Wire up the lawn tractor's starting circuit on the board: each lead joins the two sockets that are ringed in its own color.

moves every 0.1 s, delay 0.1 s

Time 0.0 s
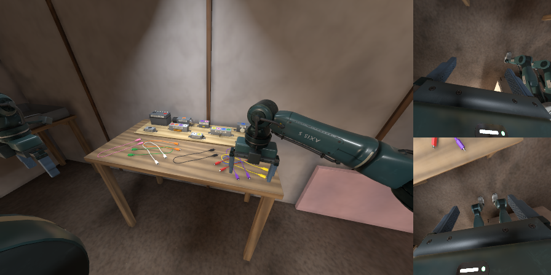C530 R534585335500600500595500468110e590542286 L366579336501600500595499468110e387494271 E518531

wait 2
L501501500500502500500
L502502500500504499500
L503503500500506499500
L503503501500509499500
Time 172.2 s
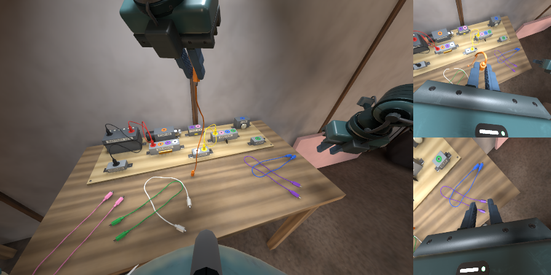C538 R595575334511591541597500474026e632539252 L493515326519577560595500469013e412494293 E500538

L509550509501497500500
L499551510501497499500
L490550515501497499500
L485547520501497500500e488521507
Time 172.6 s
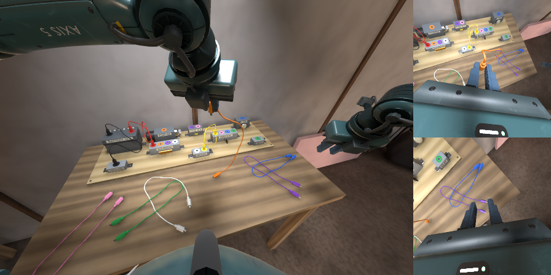C538 R595575334511591541597500474026e632539252 L501537331517576563597500475013e417500299 E500538

L480541527501497500500
L477534532501497500500
L473527538501496500500
L471520541501496500500
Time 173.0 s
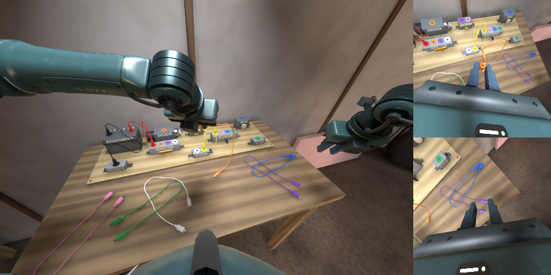C538 R595575334511591541597500474026e632539252 L493555342514575564598500479013e411510302 E500538

L470516543501497500500
L469514543501497500500
L469513543502497500500
L470513543502496500500
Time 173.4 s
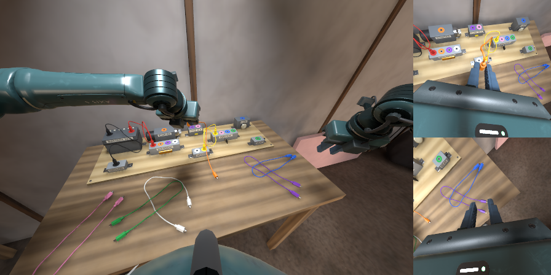C538 R595575334511591541597500474026e632539252 L481562360511575566599500484013e403518301 E500538

L470513543501496500500
L470513543501497500500
L470513543502497500500e500508502
L470513543502496500500
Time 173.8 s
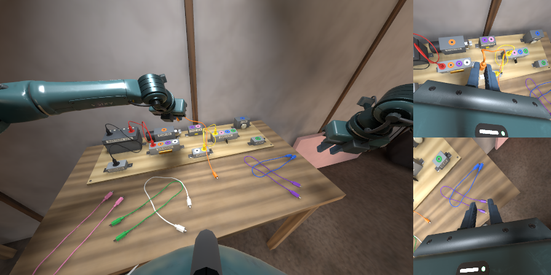C538 R595575334511591541597500474026e632539252 L468568378508574567599500489013e401524301 E500538

L470512543502496500500
L470514543501497500500
L471515542502497500500
L471518540502497500500
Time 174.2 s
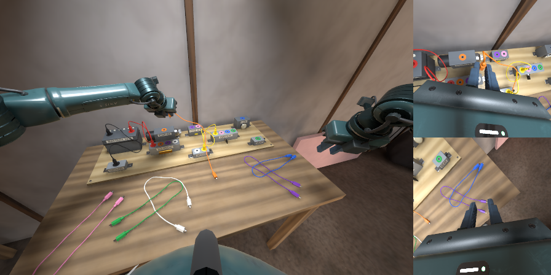C538 R595575334511591541597500474026e632539252 L456573395505573569600500494013e403528303 E500538

L474527531501497500500
L477536522501497500500
L484537511501497500500
L490532503
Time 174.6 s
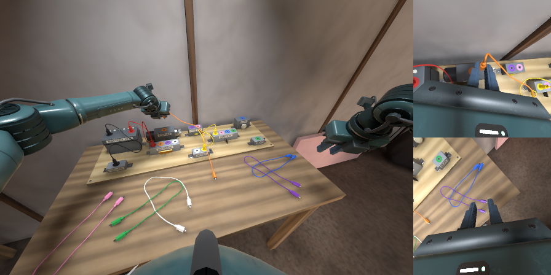C538 R595575334511591541597500474026e632539252 L443585411501572570600500498012e408536307 E500538

L494524499
L496517499
L497510500
L499505500
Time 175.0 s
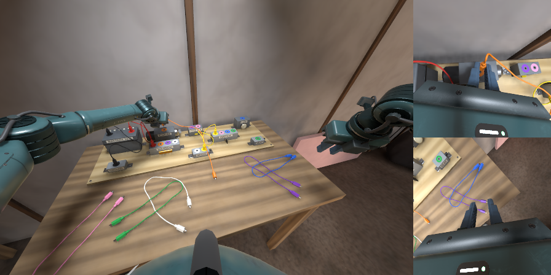C538 R595575334511591541597500474026e632539252 L440596411500571570600500500012e408542307 E500538

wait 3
L500500500
hold
hold
L500501499
L501504498
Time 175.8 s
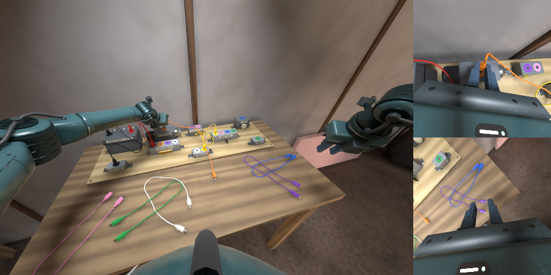C538 R595575334511591541597500474026e632539252 L440598411500571570600500500012e408542307 E500538

L501505498499500500500
L501505499
L500504499
L500504499
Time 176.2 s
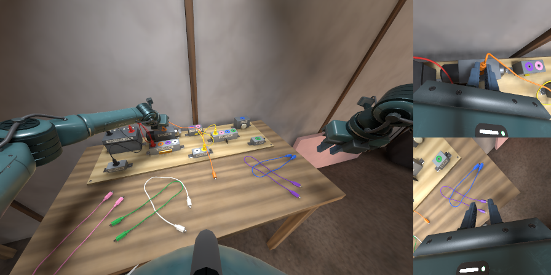C538 R595575334511591541597500474026e632539252 L440600411500572569600500500012e408543307 E500538

L500504500
L500505500
L500506500
L500507500
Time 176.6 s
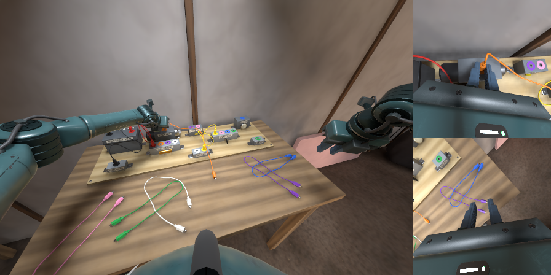C538 R595575334511591541597500474026e632539252 L440601411500572570600500500012e409544307 E500538

L500508499
L500509499
L500511499
L500512498
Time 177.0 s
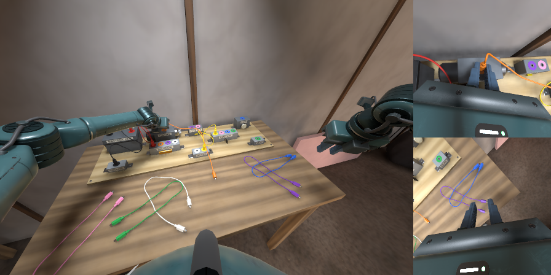C538 R595575334511591541597500474026e632539252 L440602411500571570600500500012e409545307 E500538

L500513498
L500514498
L500516498
L500518497
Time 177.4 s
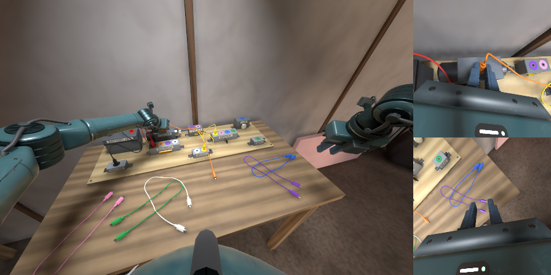C537 R595575334511591541597500474026e632539253 L440603411500570572600500500012e408546307 E500538

L500521497
L500523497
L500526497
L500528496
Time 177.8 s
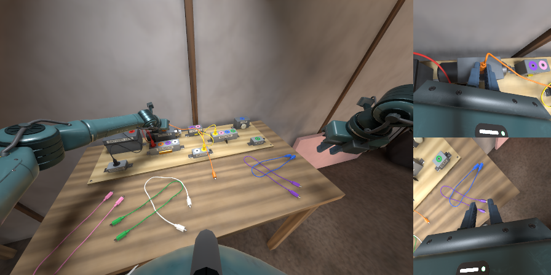C537 R595575335511590541597500474026e632539253 L439603412500569573600500501012e408546308 E500538

L499503502499500500500
hold
hold
hold
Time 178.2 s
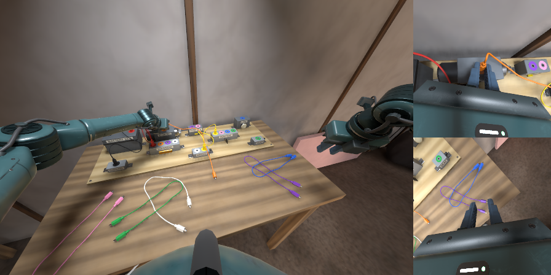C538 R595575334511591541597500474026e632539252 L440603411500569572600499501012e408545306 E500538

hold
hold
L499500502
L499498502
L499497502
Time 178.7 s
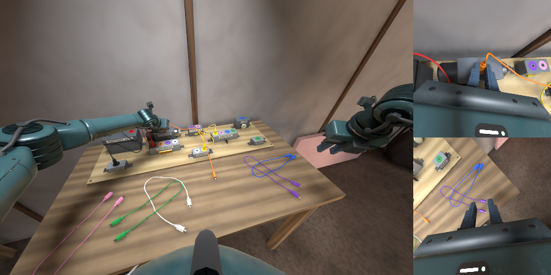C538 R595575334511591541597500474026e632539252 L440603411500569572600499500012e408545306 E500538

hold
hold
L500500500500500500500
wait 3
L500500500500500500510
hold
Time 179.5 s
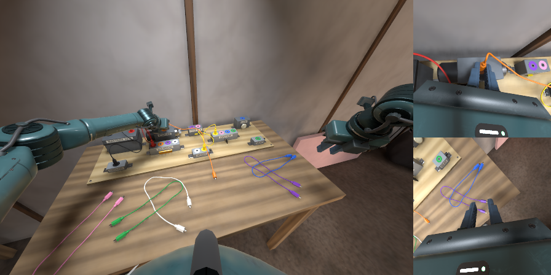C538 R595575334511591541597500474026e632539252 L440603411500570572600499500012e408545306 E500538

hold
hold
L500496498
L499487492499500500500
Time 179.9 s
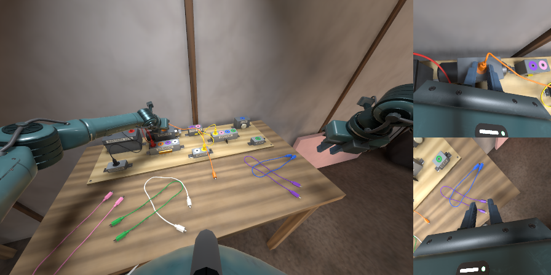C538 R595575334511591541597500474026e632539252 L440603411500570572600499500022e408545306 E500538

L500478484496500500500
L502475476490500500500
L507478470484500500504
L514486466482501500500
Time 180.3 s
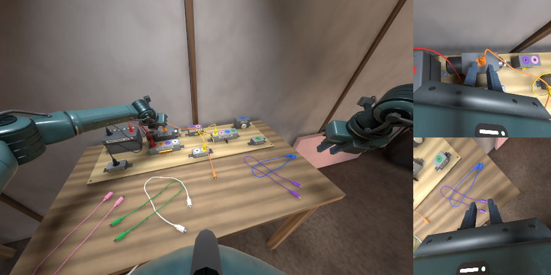C538 R595575334511591541597500474026e632539252 L440594403500576565600499500022e403540304 E500538

L520494464482501500500
L523500464482501500500
L526503464482501500500
L526503464482501500500
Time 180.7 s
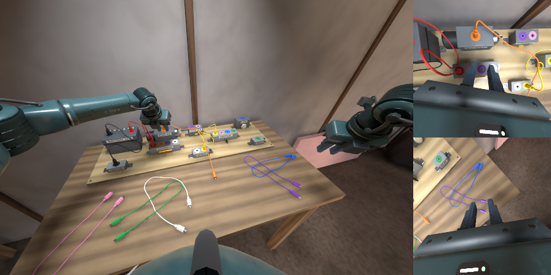C538 R595575334511591541597500474026e632539252 L447592390501589546600499499026e403534304 E500538

L526503464482501500500
L525502464482501500500
L524502466483500501500
L520502472486500501500
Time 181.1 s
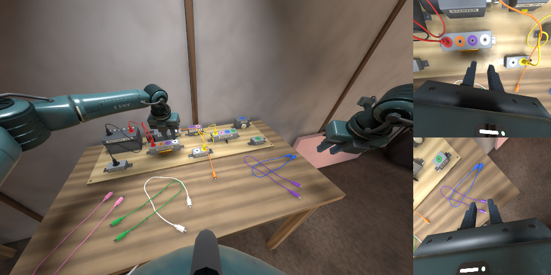C538 R595575334511591541597500474026e632539252 L459593372501598518600499498026e408532306 E500538

L514501480490500500500
L507501490494500500500
hold
hold
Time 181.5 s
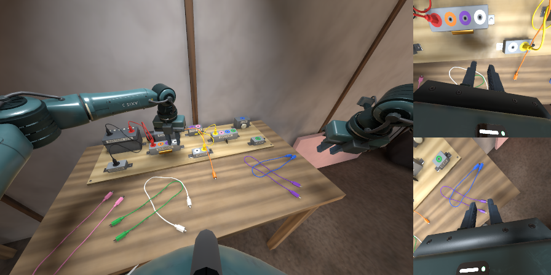C538 R595575334511591541597500474026e632539252 L464593365500600506600500498026e412532308 E500538

hold
B501499501
B503496503
B506491507
B509484512
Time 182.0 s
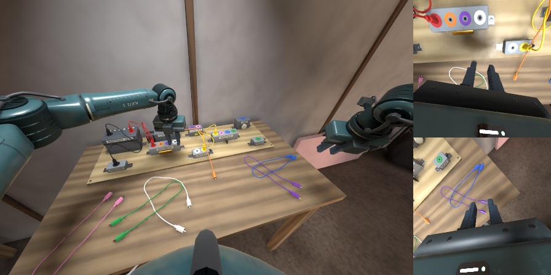C538 R595575334511591541597500474026e632539251 L465593365500600506600500498026e413533308 E500538

B513479517
B517474520
B519471523
B521468526
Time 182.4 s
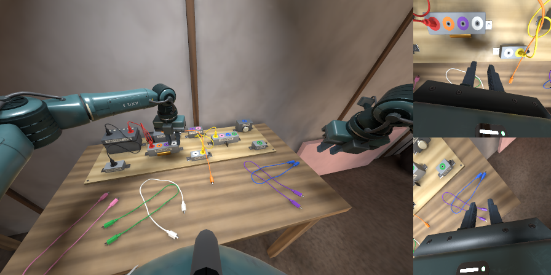C538 R595575334511591541597500474026e631539250 L464593365500600506600500498026e412533308 E500538

B522466528
B523464529
B524464529
B524465528
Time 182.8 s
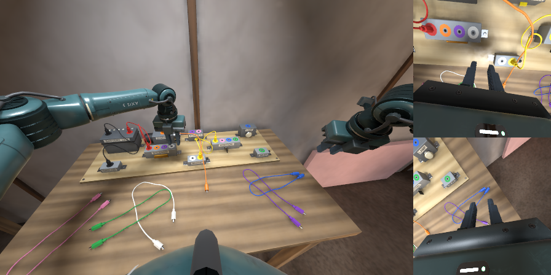C538 R595575334511591541597500474026e632539252 L464593365500600506600500498026e413533308 E500538

B522466527
B520469525
B518472523
B516476519
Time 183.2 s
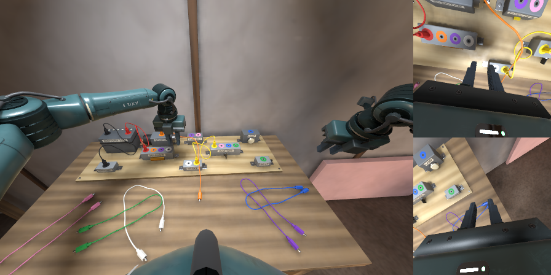C538 R595575334511591541597500474026e631539250 L464593365500600506600500498026e412533308 E500538

B512481515
B509486511
B505492507
hold
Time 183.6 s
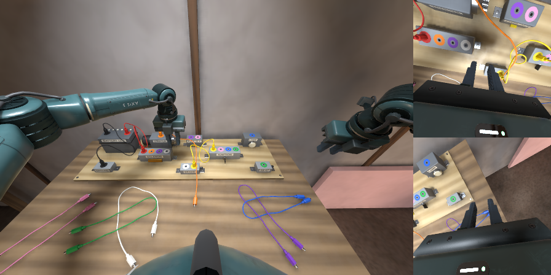C538 R595576334511591541597500474026e632539251 L464593365500600506600500498026e412533308 E500538

hold
hold
hold
hold
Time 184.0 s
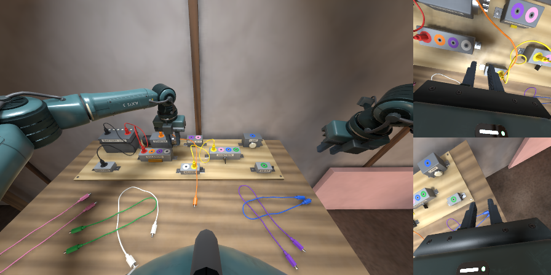C538 R595575334511591541597500474026e632539252 L464593365500600506600500498026e413533308 E500538

L507500488495500500500
L515500474490500500500
L523500462485501500500
L526500455482501501500
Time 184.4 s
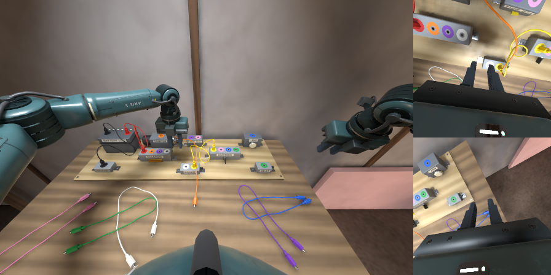C538 R595575334511591541597500474026e632539252 L469593358500600496600500498026e414533309 E500538

L527501452481501501500
L527504452481501500500
L526512454480501500500
L524522458480501501500
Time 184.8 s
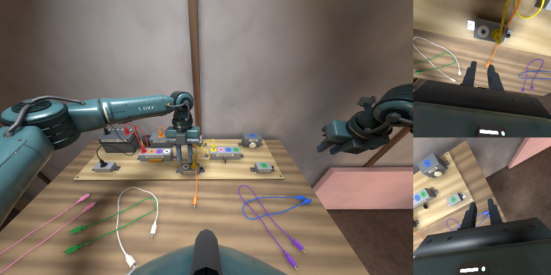C538 R595575334511591541597500474026e632539252 L480594338499595469600500496026e419535311 E500538

L521531463480501501500
L516535467481501501500e521527503
L510533474484501501500
L504528482488501500500
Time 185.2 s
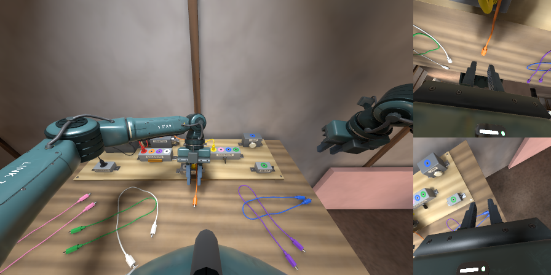C538 R595575334511591541597500474026e632539252 L488607323496583444600500494026e428546313 E500538

L501522489492500500500
L499516494
L500510496
L500505498
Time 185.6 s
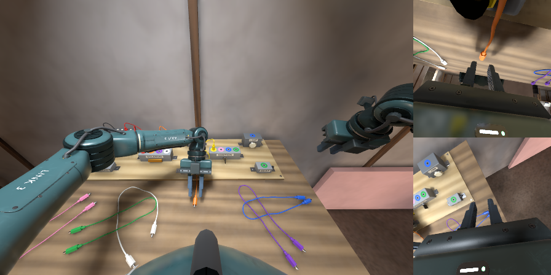C538 R595575334511591541597500474026e632539252 L488615319496576436600500494026e432553312 E500538

L500502499500500500500
hold
hold
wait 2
L499503499
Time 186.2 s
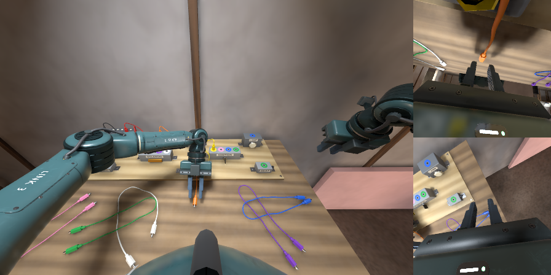C538 R595575334511591541597500474026e632539252 L488617318496577436600500494026e431554312 E500538

L498506498
L498508497
L499509498500501500500
L499510499
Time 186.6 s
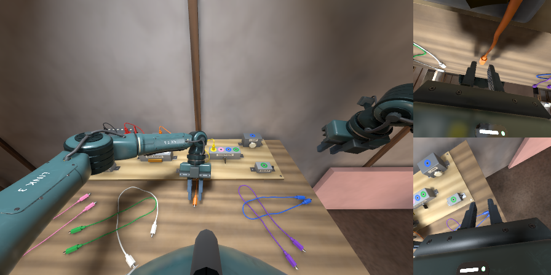C538 R595575334511591541597500474026e632539252 L488619317496577436600500494026e431555312 E500538

L500509500
L500507500
L500505500
hold
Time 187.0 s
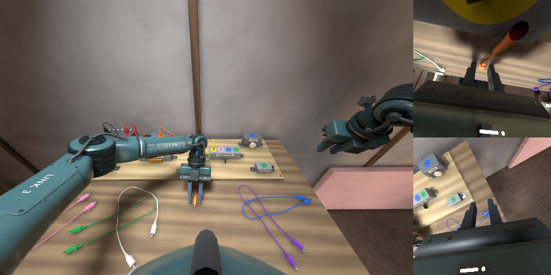C538 R595575334511591541597500474026e632539252 L488623317496577436600500493026e432557311 E500538

L500501500
L500501500500500500474
hold
hold
hold
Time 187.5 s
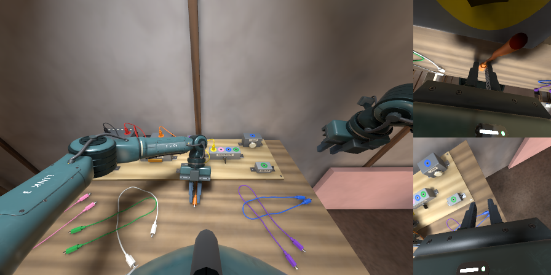C538 R595575334511591541597500474026e632539252 L488623317495576436600500493017e432557312 E500538

hold
hold
L498489502502500500500
L495477505505500499500
L492468509510501499500
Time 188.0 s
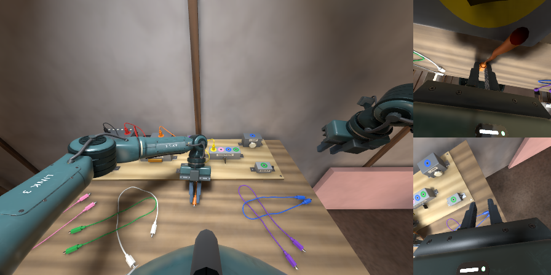C538 R595575334511591541597500474026e632539252 L487621317495577436600500493013e431556311 E500538

L490466511515502499500
L486466515517502498500
L483468518518502498500
L480470521518502498500e474469492
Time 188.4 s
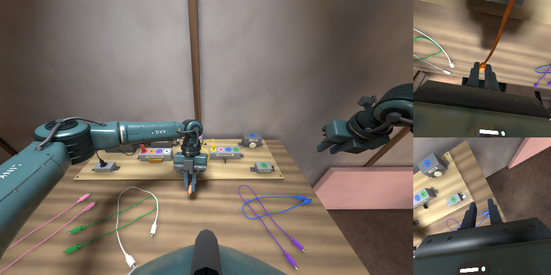C538 R595575334511591541597500474026e632539252 L483608322496588453600500491013e421545311 E500538

L478472522518503498500e475474491
L476474524518503498500e473479488
L475477525518502498500e472484486
L473481526518502498500e473487485
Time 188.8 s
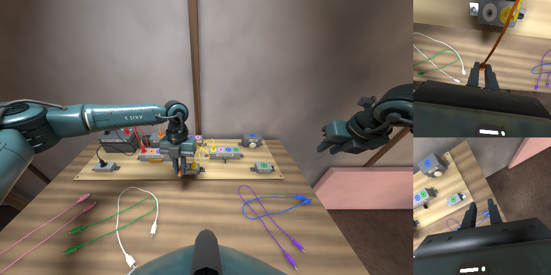C538 R595575334511591541597500474026e632539252 L474596331498598479599500487013e410534307 E500538

L471485528518503498500e474490484
L470491529518503497500
L469495530518502497500
L469498530518502497500
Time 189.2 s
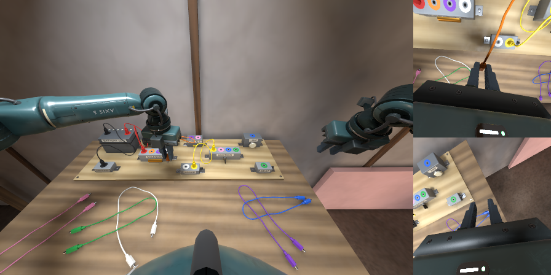C538 R595576334511591541597500474026e632539252 L462589343501600506599500483013e398530300 E500538

L469499529518502497500
L469499529518502497500
L469498529518503496500
L469499529518503496500
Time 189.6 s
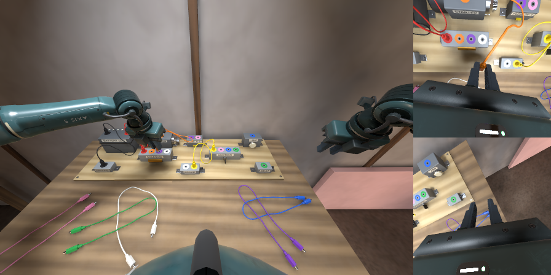C538 R595575334511591541597500474026e632539252 L449588356506595531598500480013e387533291 E500538

L470501528519502496500
L475509525519502496500
L480519520518502496500
L489524512515502497500
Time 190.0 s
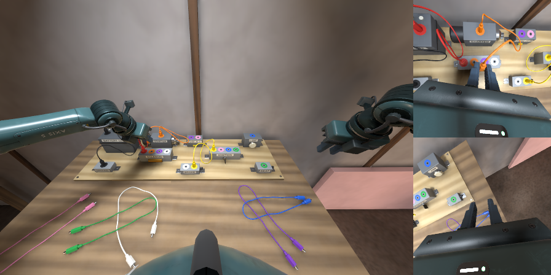C538 R595575334511591541597500474026e632539252 L436590368514582555597500477013e379537282 E500538

L497523504511501497500
L501519500507501498500
L501515499
L501510500501500499500
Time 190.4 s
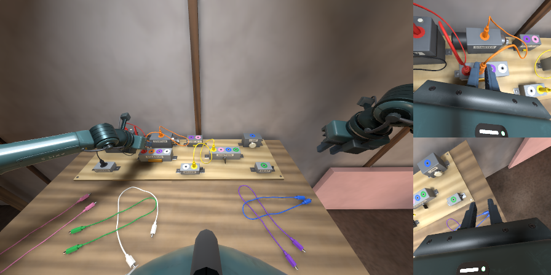C538 R595575334511591541597500474026e632539252 L434599371518571568597500475013e376544278 E500538

L501505500
L500502500
hold
hold
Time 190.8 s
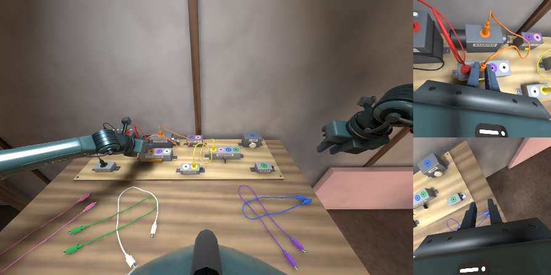C538 R595575334511591541597500474026e632539252 L434602371518570569597500475013e376545278 E500538

hold
L500500500
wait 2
L500501501
L500503502499500501500
L500505503498500501500e503497505
L499505503e503497505
L500505502
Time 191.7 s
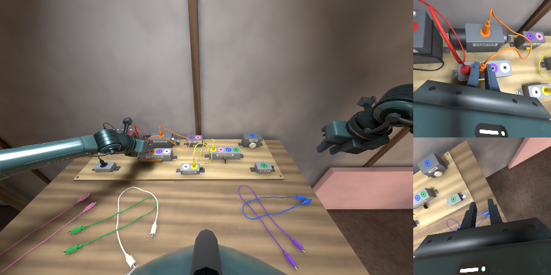C538 R595576334511591541597500474026e632539252 L434603372518571568597500474013e377545279 E500538

L500505501
L500503500
L500504500
L500505500
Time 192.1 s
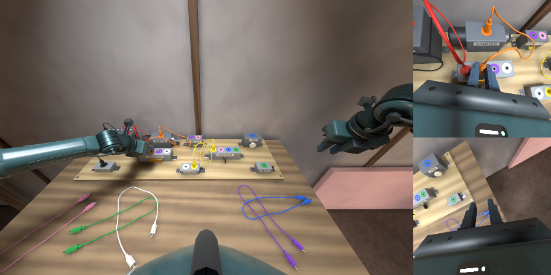C538 R595575334511591541597500474026e632539252 L434605372518571568597500475013e377545280 E500538

L500506500
L500507499
L500509499
L500510499
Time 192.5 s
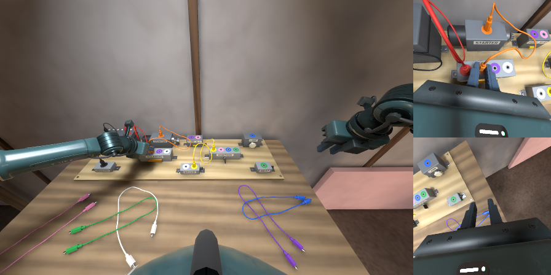C538 R595575334511591541597500474026e632539252 L434606372518571568597500475013e377546280 E500538

L500511499
L500512499
L500512498
L500515498
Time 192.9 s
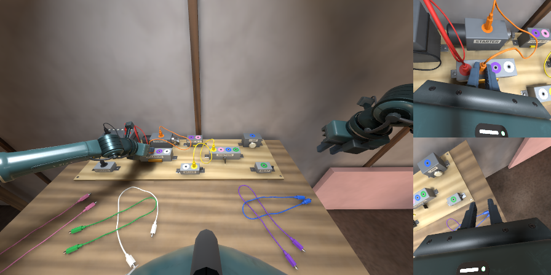C538 R595575334511591541597500474026e632539252 L434607373518570569597500475013e377547280 E500538

L500517498
L500520498
L500522498
L499502502500500500500
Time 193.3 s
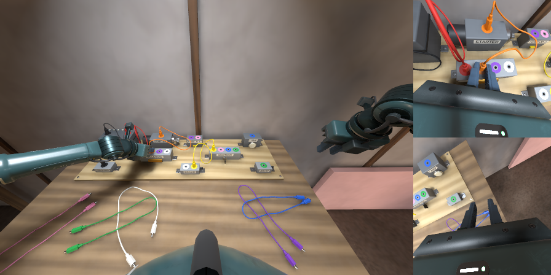C537 R595575334511591541597500474026e632539253 L433607373518569570597500475013e377548280 E500538

L499502502499500500500
L500502502
hold
hold
